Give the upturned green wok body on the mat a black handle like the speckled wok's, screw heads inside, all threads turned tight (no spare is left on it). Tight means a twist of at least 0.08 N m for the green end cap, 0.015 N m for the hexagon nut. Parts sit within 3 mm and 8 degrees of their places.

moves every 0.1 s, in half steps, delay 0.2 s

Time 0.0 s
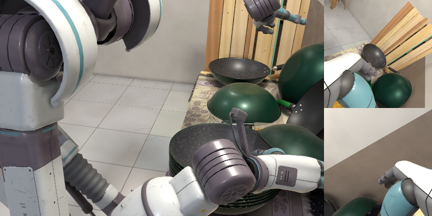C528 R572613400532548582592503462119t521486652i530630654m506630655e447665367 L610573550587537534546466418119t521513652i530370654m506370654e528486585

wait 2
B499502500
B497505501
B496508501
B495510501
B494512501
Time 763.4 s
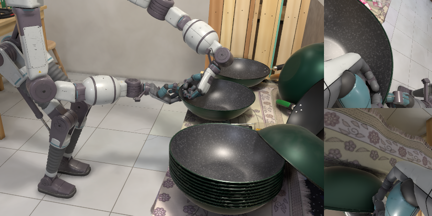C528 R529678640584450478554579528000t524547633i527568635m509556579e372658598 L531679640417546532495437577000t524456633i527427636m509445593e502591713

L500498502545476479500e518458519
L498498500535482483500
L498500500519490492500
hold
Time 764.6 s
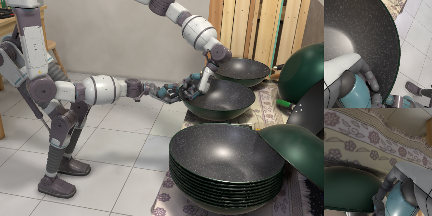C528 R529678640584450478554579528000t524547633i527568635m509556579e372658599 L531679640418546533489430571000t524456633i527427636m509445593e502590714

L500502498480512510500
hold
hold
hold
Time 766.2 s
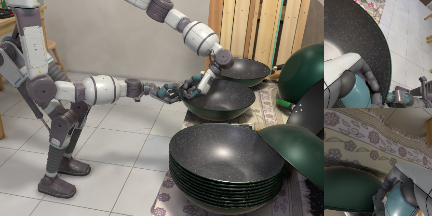C528 R529678640584450478554579528000t524547633i527568635m509556579e372658598 L531679639417545533500441581000t524455633i527430636m509445593e500594709

Lt500499499i500501499m500500499
Lt501497498i501503498m500500496
Lt501494497i501503497m500501496
Lm500501496
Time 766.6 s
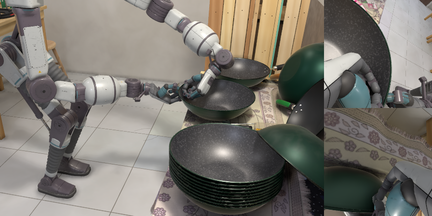C528 R529678640584450478554579528000t525547633i527568635m509556579e372658598 L530679639417545533500441581000t524455633i528432635m509445591e500594709

Lt501494498i501505498m500500496
Lm500500496
Lm500500496
Lm500500496
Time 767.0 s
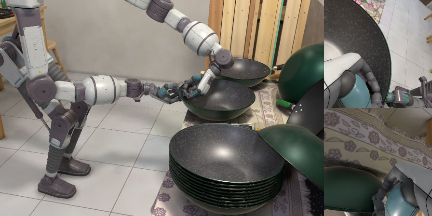C528 R529678640584450478554579528000t525547633i527568635m509556579e372658598 L531679639417545533500441581000t524455633i528432636m509446586e500594709

Lm500500501
Lt500502499i501498499m500500504
Lt499505500i501495500m500500506
Lt500505500i500495500m500499505
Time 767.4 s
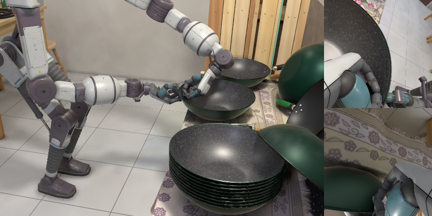C528 R529678640584450478554579528000t525547633i527568635m509556579e372658598 L530679639417545533500441581000t524455633i528431635m509446587e500594709

Lt501504501i499497501m500499504
Lt502502501i498499501
Lm500500502
Lt502499500i500501500m500500502
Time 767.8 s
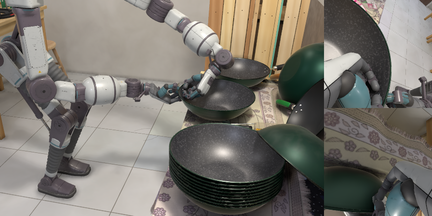C528 R529678640584450478554579528000t525547633i527568635m509556579e372658598 L530679639417545533500441581002t525459633i527428636m509445592e500594709

Lt501495499i500505499
Lt501491498i501509498m500500502
Lt499490498i501510497
hold
hold
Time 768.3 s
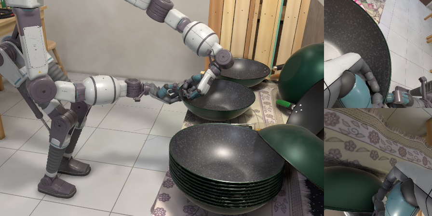C528 R529678640584450478554579528000t525547633i527568635m509556579e372658598 L530679639417545533500441581000t526455633i527432635m509445594e500594709

Lt499493497i502507496
Lt498492497i503507496
Lt497492497i503508496m500499501
Lt498491497i503508496
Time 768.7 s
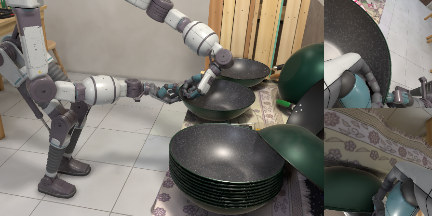C528 R529678640584450478554579528000t525547633i527568635m509556579e372658598 L531679639417545533500441581000t524454633i528432636m509445594e500593709

Lt498491497i502509496
Lt500490498
Lt496497500i502503500
Lt495499500i503500500
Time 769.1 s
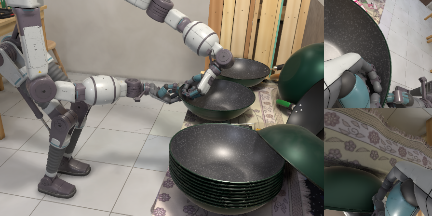C528 R529678640584450478554579528000t525547633i527568635m509556579e371658598 L531679639417545533500441581000t520453634i534434636m509444595e500593709

Lt494501499i504498500
Lt497502499i502497500
Lt502505500i498495500
Lt507506500i493493500
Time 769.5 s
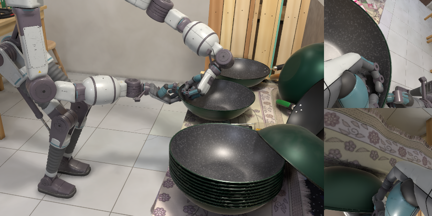C528 R529678640584450478554579528000t525547633i527568635m509556579e371658598 L530679639417545533500441581000t514453633i537434635m509444595e500594709

Lt511505500i491494500
Li493497500
Lt506498499i497503499
Lt503493498i500508498
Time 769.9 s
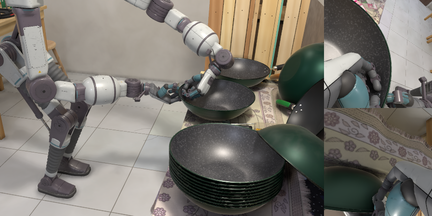C528 R529678640584450478554579528000t525547633i527568635m509556579e371658598 L530679639417545533500441581002t524458633i528427635m509444595e500594709

Lt502490498i501510498
Lt499492498i501508498
hold
Lt498493498
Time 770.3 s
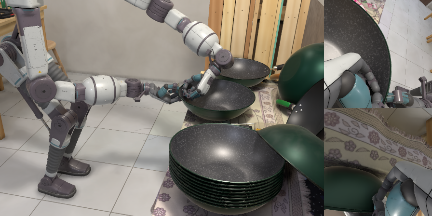C528 R529678640584450478554579528000t525547633i527568635m509556579e372658598 L530679639417545533500441581000t526455633i528432635m509444595e500593709

Lt498492498i502507497
Lt497492497i503507497
Lt497491497i503507497
Li502508497
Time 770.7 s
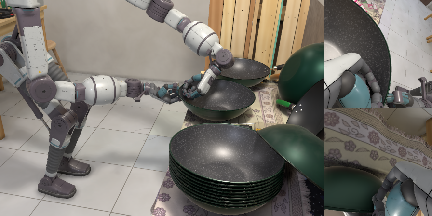C528 R529678640584450478554579528000t525547633i527568635m509556579e372658598 L531679639417545533500441581000t523454633i529433636m509444595e501593709

Lt498495499
Lt499495499i500506498
Lt495503502i503499501
Lt493506501i505497500
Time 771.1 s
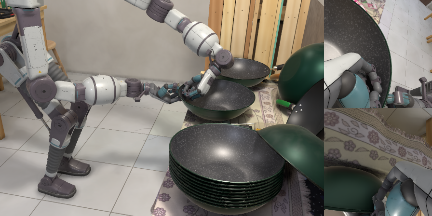C528 R529678640584450478554579528000t524547633i527568635m509556579e372658599 L530679639417545533500441581000t520447632i532436635m509444595e500594709

Lt494507501i505496500
Lt499508501i501495500
Lt505507501i495494500
Lt510506500i491494500
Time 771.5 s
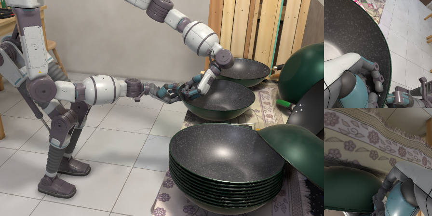C528 R529678640584450478554579528000t525547633i527568635m509556579e372658599 L530679639417545533500441581000t514453633i537433635m509444595e500594709

Lt510504500i491496501
Lt507500499i495501500
Lt504494499i499506499
Lt502490498i501510498
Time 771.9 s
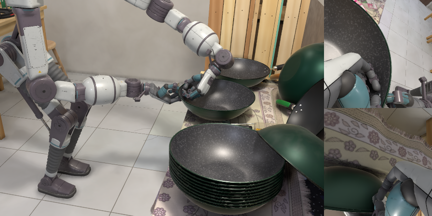C528 R529678640584450478554579528000t525547633i527568635m509556579e372658599 L530679639417545533500441581002t524459633i528427636m509444595e500594709

Lt499491498i501509497
hold
Li501507497
Lt498493498i502507497
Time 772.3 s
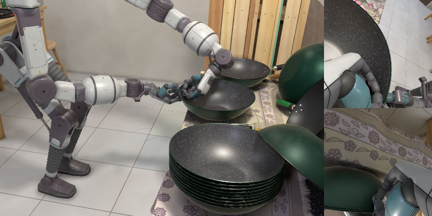C528 R529678640584450478554579528000t525547633i527568635m509556579e372658598 L531679639417545533500441581000t525454633i527432636m509444595e500593709

Lt498492497i503507497
Lt497494498
Lt498495499i503506498
Lt498495499
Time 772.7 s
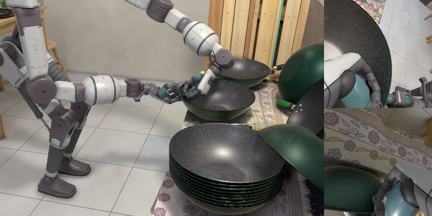C528 R529678640584450478554579528000t524547633i527568635m509556579e372658599 L531679639417545533500441581000t523450632i530434635m509444595e500594709

Li501507498
Lt495503502i502500501
Lt494505502i504498501
Lt493506501i504496500
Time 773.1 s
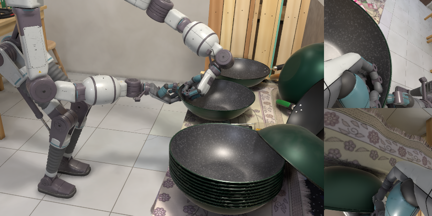C528 R529678640584450478554579528000t524547633i527568635m509556579e372658599 L530679639417545533500441581000t520447632i534437635m509444595e500594709

Lt497506501i502495500
Lt502508501i497494500
Lt508507500i492494500
Lt511505500i491495500
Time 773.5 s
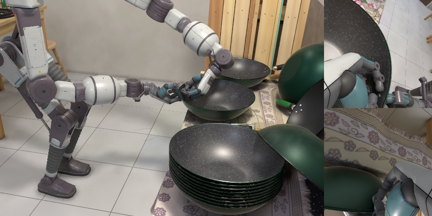C528 R529678640584450478554579528000t525547633i527568635m509556579e372658599 L530679639417545533500441581000t514453633i537433635m509444595e500594709

Lt508501500i493499500
Lt505496499i498504499
Lt502492498i500508498
Lt501491498i501509498
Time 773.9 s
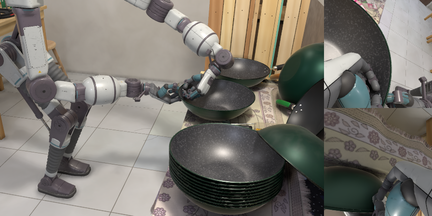C528 R529678640584450478554579528000t525547633i527568635m509556579e372658599 L530679639417545533500441581000t525457633i527429635m509444595e500594709

Lt499493498i501507498
Lt499493498
Lt498493498i502507497
Lt498492498
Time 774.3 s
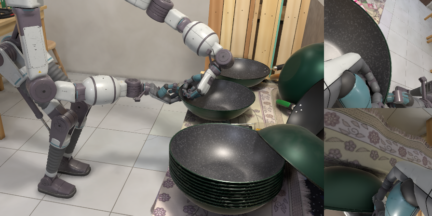C528 R529678640584450478554579528000t525547633i527568635m509556579e372658598 L531679639417545533500441581000t525455633i527432636m509444595e500593709

Lt498492498i503507497
Lt498494498i503507497
Lt498495499
Lt498495499i501507498
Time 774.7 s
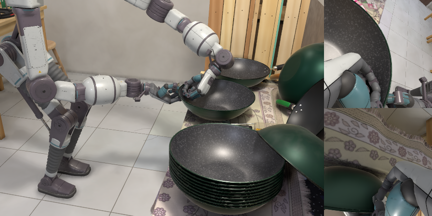C528 R529678640584450478554579528000t524547633i527568635m509556579e372658599 L531679639417545533500441581000t523449632i530434635m509444595e500594709

hold
Lt495504501i503499500
Lt493506501i504496500
Lt494507501
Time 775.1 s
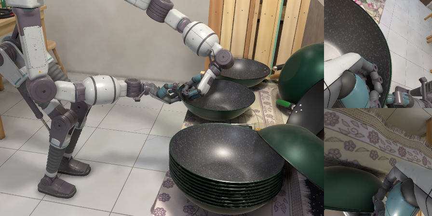C528 R529678640584450478554579528000t524547633i527568635m509556579e372658599 L530679639417545533500441581000t519447632i534437635m509444595e500594709

Lt499508502i499494501
Lt506508501i494494500
Lt511506500i491494500
Lt510503499i493497500
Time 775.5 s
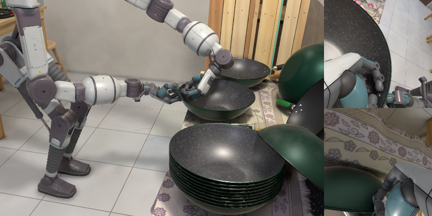C528 R529678640584450478554579528000t524547633i527568635m509556579e372658599 L530679639417545533500441581000t515455633i536432635m509444595e500594709

Lt506499500i496502500
Lt503493499i499507499
Lt501490498i501510498
Lt499492498
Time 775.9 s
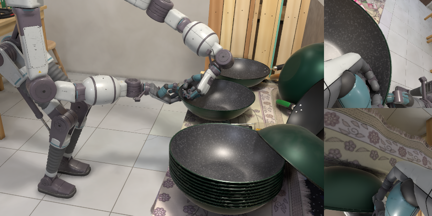C528 R529678640584450478554579528000t524547633i527568635m509556579e372658599 L530679639417545533500441581000t526456632i527430635m509444595e500594709

Lt499493498
Lt498493498i501507497
Li502507496
Lt498492497i503507496
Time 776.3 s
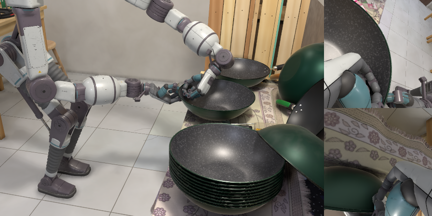C528 R529678640584450478554579528000t525547633i527568635m509556579e371658598 L531679639417545533500441581000t524454633i528432636m509444595e500593709

Lt498493498i503507497
Lt498495499i502506498
Lt498495499i501507498
hold
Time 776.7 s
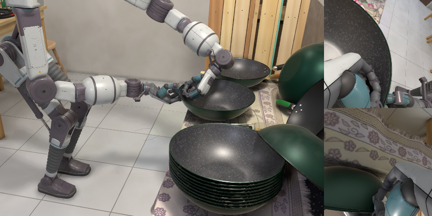C528 R529678640584450478554579528000t524547633i527568635m509556579e372658599 L530679639417545533500441581000t522449632i531435635m509444595e500594709

Lt495503501i502500500
Lt493505501i504497500
Lt494506501i505496500
Lt498507501i502495500
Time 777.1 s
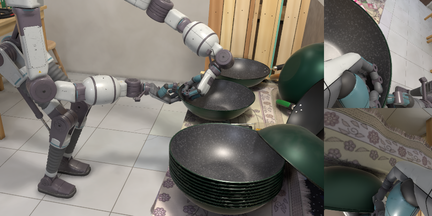C528 R529678640584450478554579528000t524547633i527568635m509556579e372658599 L530679639417545533500441581000t517449632i534436635m509444595e500594709

Lt504508501i496494500
Lt509507501i491494501
Rt499507497 Lt510505500i491496501
Lt507500500i494500500
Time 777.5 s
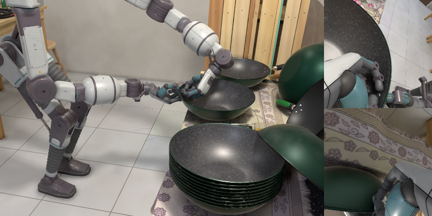C528 R529678640584450478554579528000t524547633i527568635m509556579e372658599 L530679639417545533500441581000t517456633i534430635m509444595e500594709

Lt504495499i498505499
Lt502491498i501509498
Lt500491498i502509497
hold
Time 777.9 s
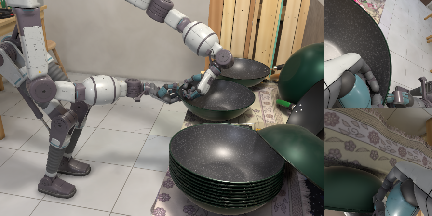C528 R529678640584450478554579528000t524547633i527568635m509556579e372658598 L530679639417545533500441581000t526455632i527432635m509444595e500594709

Lt499493498i501507497
Lt498493498i501507497
Lt498492497i502507497
Lt497491497i503507497
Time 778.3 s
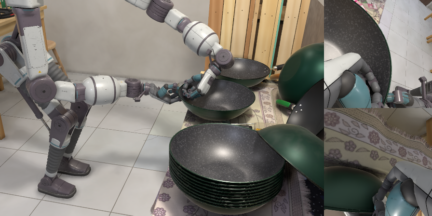C528 R529678640584450478554579528000t524547633i527568635m509556579e372658598 L531679639417545533500441581000t525455633i528432636m509444595e500593709

Li503508497
Lt498493498
Lt499495499i501506498
Lt496502502i503500501
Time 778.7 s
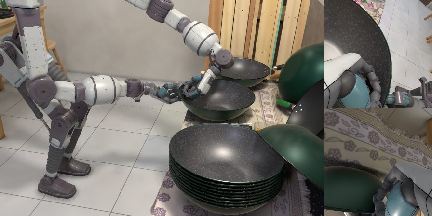C528 R529678640584450478554579528000t523547633i527568635m509556579e372658599 L530679639417545533500441581000t521448632i532436635m509444595e500594709

Lt495504502i504498501
Lt493506501i504496500
Lt496506501i503495500
Lt500508501i498495500
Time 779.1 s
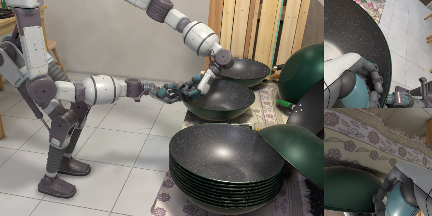C528 R529678640584450478554579528000t523547633i527569635m509556579e372658599 L530679639417545533500441581000t517449632i535435636m509444595e500594709

Lt507508501i493494500
Lt510506500i490495500
Lt509502500i493498500
Lt506498499i497503499
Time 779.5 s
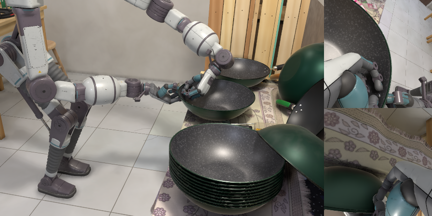C528 R529678640584450478554579528000t523547633i527569635m509556579e372658598 L530679639417545533500441581001t521458633i531428635m509444595e500594709

Lt503493499i500508499
Lt501490498i501510498
Lt499492498i501508498
hold
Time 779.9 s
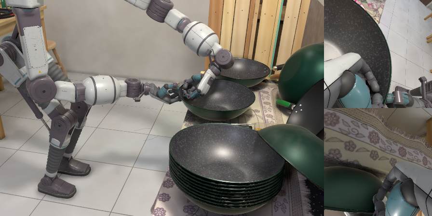C528 R529678640584450478554579528000t523547633i527568635m509556579e372658598 L530679639417545533500441581000t526456632i528432635m509444595e500593709

Lt499492497
Rt501507497 Lt498492497i502507497
Lt497491497i503507497
Lt497490497i503507497
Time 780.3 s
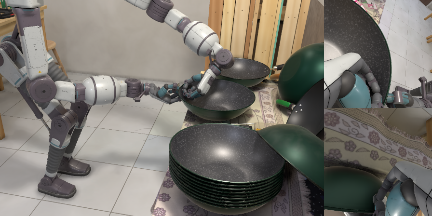C528 R529678640584450478554579528000t523547633i527569635m509556579e372658598 L531679639417545533500441581000t525455633i527433636m509444595e500593709

Lt498490497i503508497
Lt499490497
Lt499490497i500508496
Lt495498499i502501499
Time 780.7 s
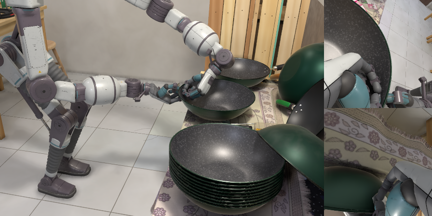C528 R529678640584450478554579528000t524547633i527569635m509556579e372658598 L531678639417545533500441581000t520453634i533434636m509444595e501593709

Lt493500499i504498499
Lt494501499
Lt500504500i501495501
Lt506506500i496494501
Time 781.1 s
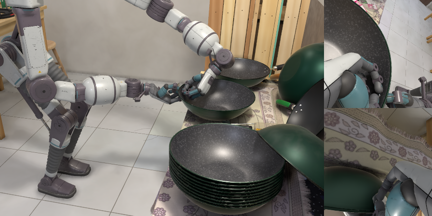C528 R529678640584450478554579528000t524547633i527569635m509556579e372658598 L530679639417545533500441581000t514452633i536434635m509444595e500594709

Lt510506500i491494500
Lt510504500i491495500
Lt507499500i495500500
Lt504494499i499506499
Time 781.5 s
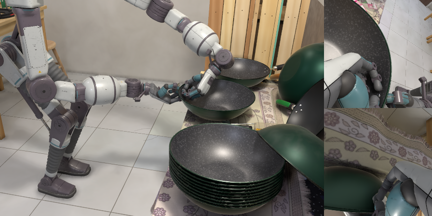C528 R529678640584450478554579528000t524547633i527569635m509556579e372658598 L530679639417545533500441581001t521458633i531428635m509444595e500594709

Lt502491498i501510498
Lt499491498i501509498
Li501506498
Li501506497
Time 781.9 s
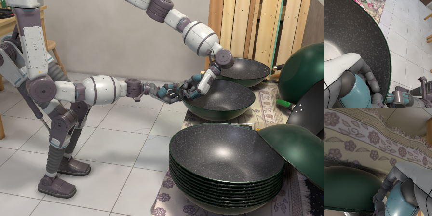C528 R529678640584450478554579528000t524547633i527569635m509556579e372658598 L530679639417545533500441581000t526456633i528432635m509444595e500593709

Lt498492497i502506497
Lt498491497i503507497
Lt498491496
Lt498490496i502507497
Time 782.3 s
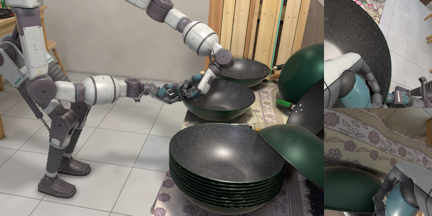C528 R529678640584450478554579528000t524547633i527569635m509556579e372658598 L531679639417545533500441581000t524455634i528433636m509444595e500593709

Lt498490496i501508497
hold
Lt495496499i502502500
Lt494498499i504499500
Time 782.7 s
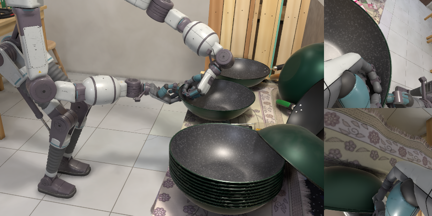C528 R529678640584450478554579528000t524547633i527569635m509556579e372658598 L531679639417545533500441581000t521454634i533435636m509444595e500593709

Lt493499499i505498500
L496504501t497502499i502496500
Lt503505500i497495500
Lt508506500i492493500
